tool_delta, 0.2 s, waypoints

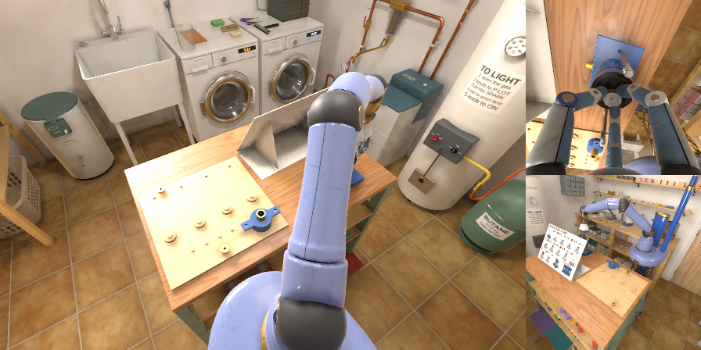R 294 619 639, -1 100 0, 28 1 -96, 19, tips 0 -18 146, 16 5 145, -13 11 146. Base. Head -29 49. Camera 755, 0 75 66, 100 0 0

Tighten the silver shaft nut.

R499501499500500500487t500501499i498499499m502499499 B500500500
